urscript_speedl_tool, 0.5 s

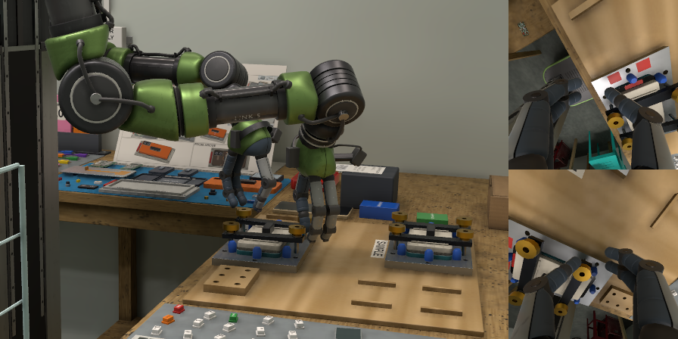R 102 345 1263, 1 100 0, 33 0 -94, 34, tips 0 -27 146, 12 25 147, -12 25 147. L -2 348 1449, 0 100 0, 70 0 -71, 33, tips 0 25 145, 12 -25 147, -12 -25 147. Base. Camera 411, 1 20 98, 100 -3 0

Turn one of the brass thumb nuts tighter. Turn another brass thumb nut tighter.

speedl(in_tool([0.034, -0.052, 0.000, 0.00, 0.00, 0.00]), a=5) # right
rq_move(192) # right
set_thumb([0.000, -0.002, -0.001]) # right
set_index([0.000, 0.000, 0.000]) # right
set_middle([0.000, 0.000, 0.000]) # right
speedl(in_tool([-0.036, 0.052, -0.002, 0.00, 0.00, 0.00]), a=5) # left
rq_move(188) # left
set_thumb([0.000, 0.000, 0.000]) # left
set_index([0.000, 0.000, 0.000]) # left
set_middle([0.000, 0.000, 0.000]) # left
set_base([-0.001, -0.001, -0.002])
